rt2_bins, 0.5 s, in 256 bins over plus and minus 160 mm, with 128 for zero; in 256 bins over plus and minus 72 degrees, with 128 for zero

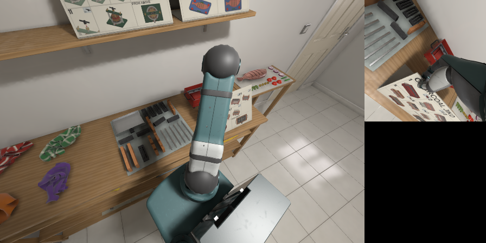R 402 -407 259, -46 -10 -88, 88 -17 -44, 1, tips 15 36 125, 21 52 126, 4 53 125. Base. Head -38 53. Camera -1 128 896, 47 -37 -80, -62 -79 0

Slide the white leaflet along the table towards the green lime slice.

0 117 77 128 127 129 128 254 129 139 124 127 121 125 128 125 127 128 128 128 128 128
